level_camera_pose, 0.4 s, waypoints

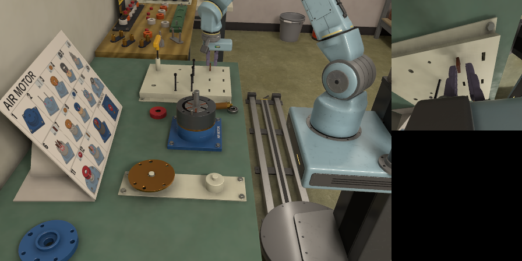R 63 541 1203, -1 100 0, 100 1 -5, 16. Base. Camera 574, 1 58 81, 100 -2 0
R516635551499600500600501495016 B500500500

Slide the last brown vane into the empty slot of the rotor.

R516635551499600500600501495000
